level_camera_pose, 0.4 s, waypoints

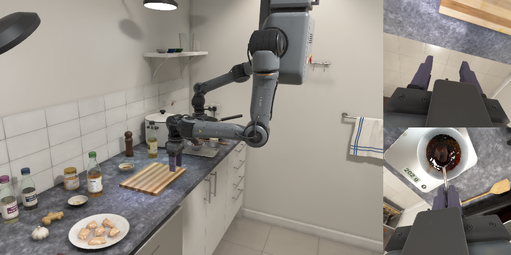R 70 568 1897, 10 99 10, -70 0 71, 9. L -67 553 1273, 0 100 0, 36 0 93, 55. Base. Camera 708, 0 28 96, 100 -1 0
R517642724510599510430500571009 L483638568500600500536500593055 B500500500

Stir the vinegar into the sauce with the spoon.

R525642724510599510430500571000
